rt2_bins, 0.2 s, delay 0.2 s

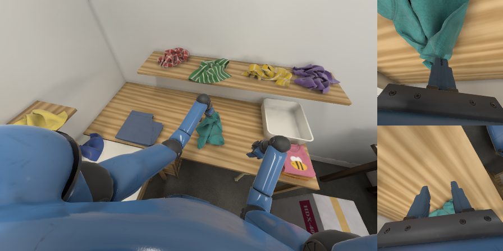R 488 -272 899, 22 14 -97, -85 51 -13, 43. L 696 25 914, 36 -17 -92, 44 90 0, 2. Base. Camera 100 17 1611, 56 14 -82, 24 -97 0

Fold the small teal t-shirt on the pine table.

0 128 128 128 128 128 128 137 133 142 128 127 125 135 246 128 128 128
